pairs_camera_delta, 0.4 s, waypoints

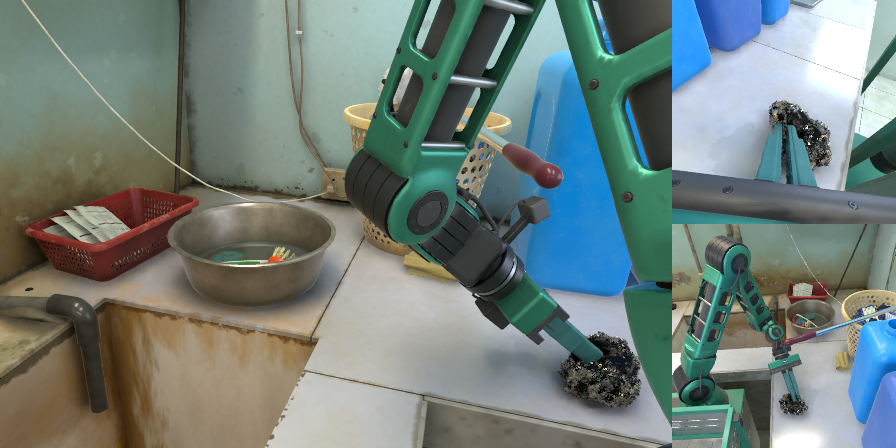R 317 160 612, 75 58 31, 10 37 -92, 7. Camera 402, 4 -93 -37

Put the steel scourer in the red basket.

position x=-84 y=-5 z=-14 rotation rx=-0.2 ry=+0.0 rz=+0.0 grip=-2
